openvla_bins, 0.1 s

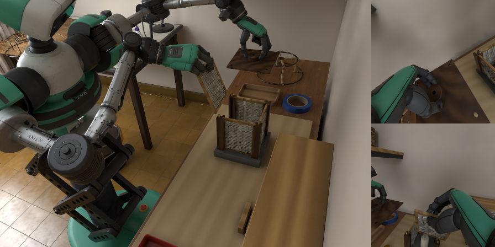R 61 -169 821, 65 30 70, 75 -6 -66, 1, tips 15 38 124, 24 54 125, 6 55 125, -10 43 56, -22 42 51. L 247 -249 1011, 11 77 63, -93 -14 33, 37, tips 15 -21 124, 23 -72 126, 6 -73 125, -10 -43 56, -22 -42 51. Base. Camera 1533, -10 -77 -63

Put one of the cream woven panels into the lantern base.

131 127 135 128 128 128 0 128 128 128 128 128 128 128 128 128 128 128 128 128 128 128 128 128 128 128 128 128 57 128 126 127 128 128 128 128 128 128 128 128 128 128 128 128 128 128 128
